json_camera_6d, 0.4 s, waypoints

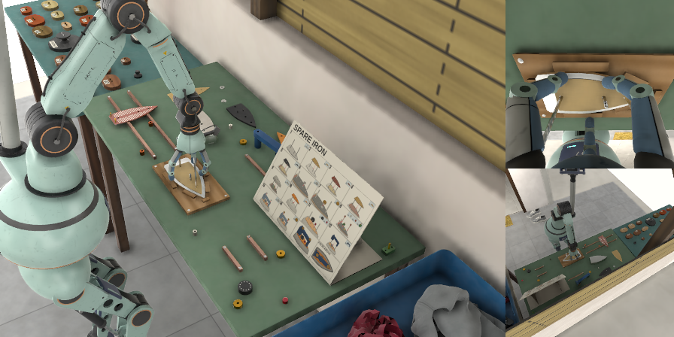R -190 1 1913, 0 79 62, 2 62 -79, 84, tips 0 -45 147, 26 15 147, -64 37 147. Base. Camera 1246, 0 -78 -63
{"arm": {"position": [-0.190, 0.001, 1.913], "rotation": [1.000, -0.012, 0.022, 0.025, 0.617, -0.786], "gripper": 0.084, "thumb": [0.000, -0.045, 0.147], "index": [0.026, 0.015, 0.147], "middle": [-0.064, 0.037, 0.147]}, "base": [0.000, 0.000, 0.000]}

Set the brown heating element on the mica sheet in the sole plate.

{"arm": {"position": [-0.209, -0.046, 1.911], "rotation": [0.989, -0.084, 0.124, 0.149, 0.611, -0.777], "gripper": 0.084, "thumb": [0.000, -0.045, 0.146], "index": [0.026, 0.015, 0.147], "middle": [-0.065, 0.038, 0.146]}, "base": [0.000, 0.000, 0.000]}
